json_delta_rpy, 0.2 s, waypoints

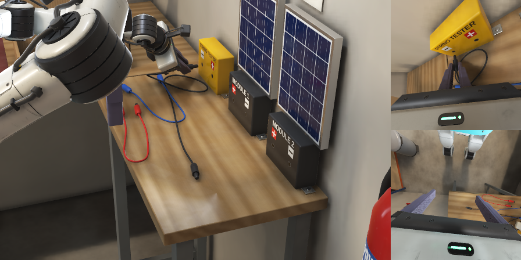R 373 3 285, 0 0 -100, 0 100 0, 128. L 663 591 49, 53 52 -67, 5 -81 -59, 16. Camera 260 -918 767, 24 83 -51, 96 -27 1

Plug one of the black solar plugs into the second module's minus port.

{"right": {"position": {"x": 0.0, "y": -0.1, "z": 0.0}}, "left": {"position": {"x": -0.2, "y": -0.3, "z": 0.1}, "grip": 0.00}}
